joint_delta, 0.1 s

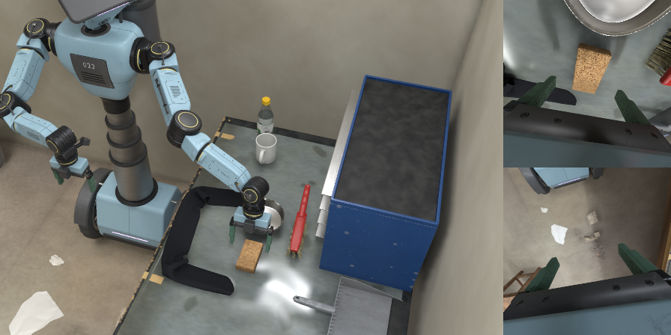R joints 73 -4 -74 72 -112 101 -108, 448 82 168, 0 0 -100, 0 100 0, 110. L joints 83 30 114 46 98 67 99, 444 689 78, 29 1 -96, -1 100 1, 110. Torso joints 277. Camera 1439 1000 1569, -65 -20 -73, -30 96 0

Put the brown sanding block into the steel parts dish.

R500499500499500500500500 L467515514451506485523481
